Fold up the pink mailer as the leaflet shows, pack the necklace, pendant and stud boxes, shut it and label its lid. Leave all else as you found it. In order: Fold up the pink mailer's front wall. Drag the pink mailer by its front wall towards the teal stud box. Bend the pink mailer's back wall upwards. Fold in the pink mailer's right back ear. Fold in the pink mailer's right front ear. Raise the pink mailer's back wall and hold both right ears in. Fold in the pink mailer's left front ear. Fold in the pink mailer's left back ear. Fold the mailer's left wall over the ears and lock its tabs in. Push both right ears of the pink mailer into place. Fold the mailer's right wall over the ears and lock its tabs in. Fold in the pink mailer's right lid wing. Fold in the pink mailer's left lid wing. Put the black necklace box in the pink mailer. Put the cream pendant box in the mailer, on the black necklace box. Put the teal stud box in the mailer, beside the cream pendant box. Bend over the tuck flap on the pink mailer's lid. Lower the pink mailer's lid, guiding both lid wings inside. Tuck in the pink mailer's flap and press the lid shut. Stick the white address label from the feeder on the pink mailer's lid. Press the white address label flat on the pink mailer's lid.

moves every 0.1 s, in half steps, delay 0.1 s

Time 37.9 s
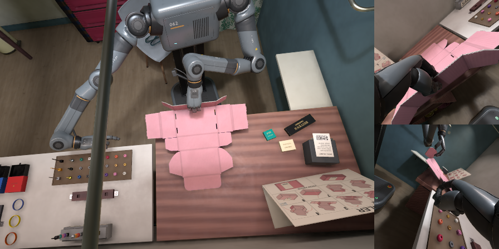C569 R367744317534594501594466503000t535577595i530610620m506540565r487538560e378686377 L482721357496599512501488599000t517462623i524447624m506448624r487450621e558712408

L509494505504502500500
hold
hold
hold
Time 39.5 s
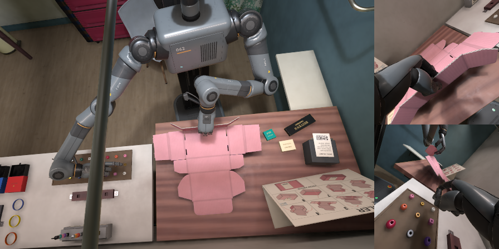C569 R374745284534594501594466503000t535577595i530610620m506540565r487538560e386686345 L493719326496599516503485599000t517461623i524447624m506449624r487450620e567712376

hold
hold
hold
hold
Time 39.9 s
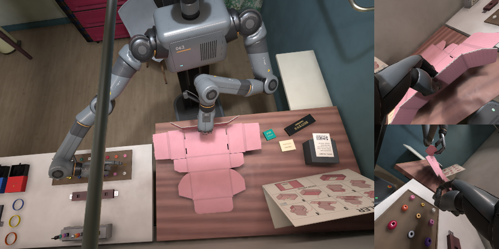C569 R374744285534594501594466503000t535577595i530610620m506540565r487538560e386686345 L492718328496599515503485599000t518462623i524447624m506449624r487451620e567712377

Rt505503500i501506498m500499505r500499501
Rt515509497i502517491m500505533r501498518
Rt520516490i502522486m500545560r499523552
Rt517521483i503522483m500603537r494577553
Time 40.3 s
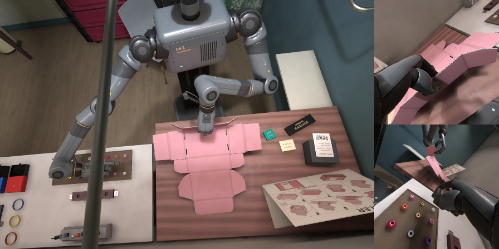C569 R374744285534594501594466503000t542580595i530617617m506538575r487536564e386686345 L492719327496599515503485599000t518462623i524447624m506449624r487451620e567712376

Rt508518482m500606501r491607515
Rt498512488i501508493
Rt497505495i501505494
Rm500506494r499510491
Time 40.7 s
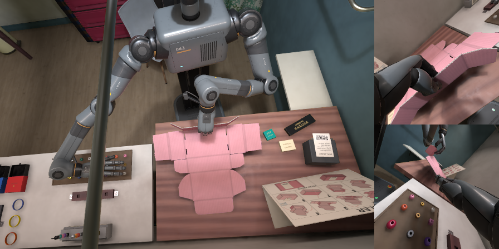C569 R374744285534594501594466503025t559602576i533639601m506647607r479634606e386686345 L492719327496599515503485599000t518462623i524447624m506449624r487451620e567712376

R502502500t501500499i500500499e494496503
R520510496500500502500t502500499i500499500e470480516 L496500500
R539516489500498504500t501500500i500499500e466472520 L492500501
R546514484500496504500t499500500i501504495e481478512 L492498501
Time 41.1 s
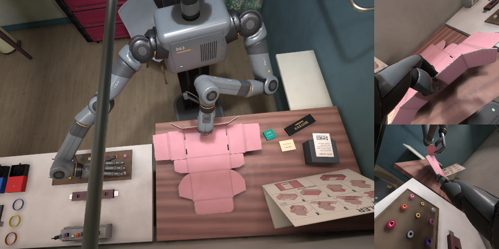C569 R376745284533594501594467503026t559603574i533639602m506653601r478644597e383684347 L492719327496599515503485599000t518462623i524447624m506449624r487451620e567712376

R556522483500496504500t499500500e492490503 L492498499
R572528477501498506500t499500500e498496498 L490500497
R581532474501496506500 L488500500
R585532473501496506500 L486500500
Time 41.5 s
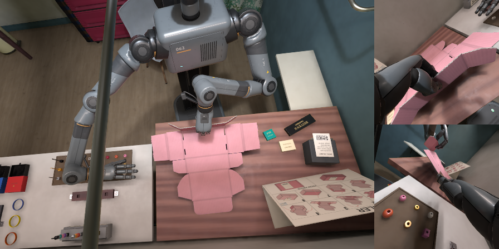C569 R391751279529596503596471505027t558603574i533640600m506653601r478644597e382681347 L490719327496599515503485599000t518462623i524447624m506449624r487451620e565712375

R585532473501496508500 L486500500
R583534473501496508500i500499500 L486498500
R584538479500494504500i500503496 L490498499
R578550496502494502500
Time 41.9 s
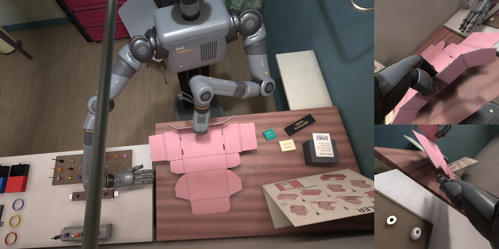C569 R407758274524597505597476508027t558603574i533639601m506653601r478644597e386683343 L487719327496599515503485599000t518462623i524447624m506449624r487451620e563712374

R576556513502494498500 L498500500
R579550522501496494500
R584536524503498492500i500499500
R589520517501498492500i500503496
